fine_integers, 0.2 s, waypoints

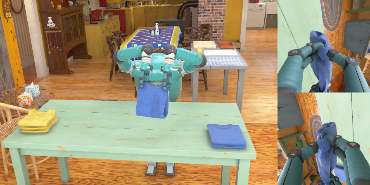R 684 -28 1079, 53 -11 -84, -83 17 -54, 3, tips 0 -10 143, 12 11 145, -12 10 145. L 710 111 1077, 52 -10 -85, 83 -18 53, 2, tips 0 8 143, 12 -10 145, -12 -13 146. Base. Camera 2303 229 1661, -92 -16 -35, -15 99 -4
68421,-2818,107867,-17172,21055,-6116,322,0,-993,14334,1151,1068,14523,-1152,1010,14527,71006,11107,107655,20731,16847,4962,217,0,814,14314,1151,-961,14492,-1152,-1266,14565,0,0,0

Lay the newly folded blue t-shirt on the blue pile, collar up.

68414,-2779,107860,-17183,21055,-6135,38,0,792,13405,1151,-317,13928,-1152,-313,13915,71043,11251,107632,20883,16796,4899,0,0,-857,13457,1152,396,13883,-1151,300,13896,266,3340,226
